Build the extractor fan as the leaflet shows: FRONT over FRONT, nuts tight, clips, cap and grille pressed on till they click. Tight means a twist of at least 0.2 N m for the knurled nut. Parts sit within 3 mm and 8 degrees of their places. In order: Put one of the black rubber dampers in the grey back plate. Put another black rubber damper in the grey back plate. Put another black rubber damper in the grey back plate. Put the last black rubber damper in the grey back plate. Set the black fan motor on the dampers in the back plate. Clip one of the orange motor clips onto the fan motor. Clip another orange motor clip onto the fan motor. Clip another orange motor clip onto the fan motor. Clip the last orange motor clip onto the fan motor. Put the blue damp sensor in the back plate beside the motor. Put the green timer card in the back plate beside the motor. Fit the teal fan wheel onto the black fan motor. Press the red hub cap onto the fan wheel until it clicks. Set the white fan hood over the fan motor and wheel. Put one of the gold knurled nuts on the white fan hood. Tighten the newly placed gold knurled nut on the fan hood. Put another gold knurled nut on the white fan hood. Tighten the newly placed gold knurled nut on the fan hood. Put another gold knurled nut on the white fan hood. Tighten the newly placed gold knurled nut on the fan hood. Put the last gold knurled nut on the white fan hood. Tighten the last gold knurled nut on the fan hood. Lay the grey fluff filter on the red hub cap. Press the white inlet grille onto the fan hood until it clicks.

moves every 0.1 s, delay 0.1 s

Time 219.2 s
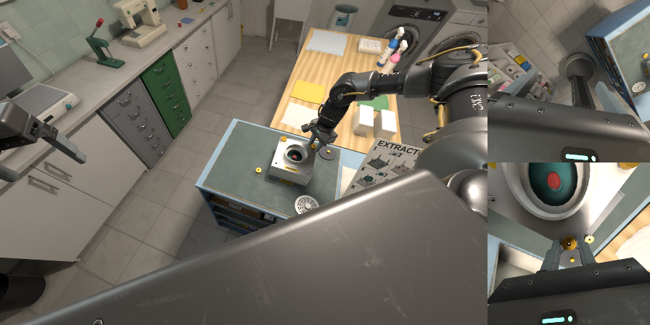C558 R581662366500600500453500588033e617556333 L404579294500600500595500532110e363503249 E480558

R500500500500496500500
hold
hold
R500500499500504500468e499498501
R500500499500511500500e499498501
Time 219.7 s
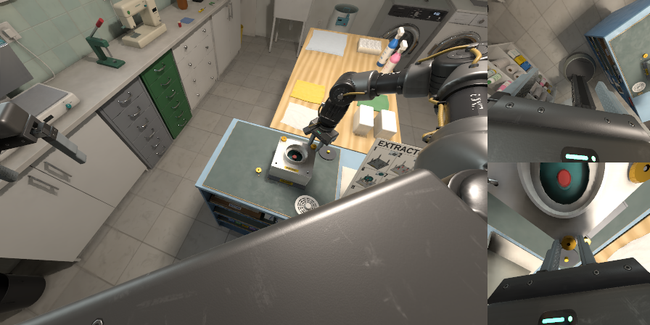C558 R581662366500600500445500584033e616556333 L404579294500600500595500532110e363503249 E480558

R499500500500531500500
R500500500500550500500
R500500500500563500500
R500500500500566500500
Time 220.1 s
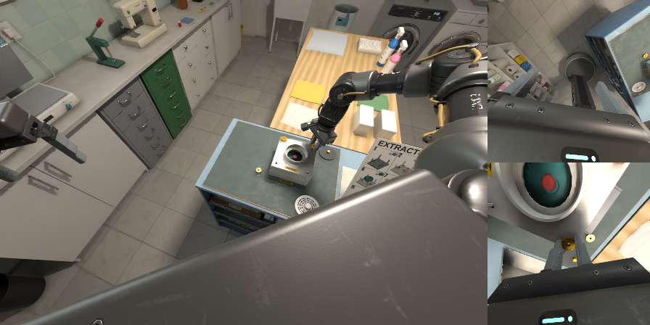C558 R581662366500600500477500597024e617556332 L404578294500600500595500532110e363503249 E480558

R500500500500567500500
R500500500500567500500e503505497
R500500500500567500500
R500500500500567500500
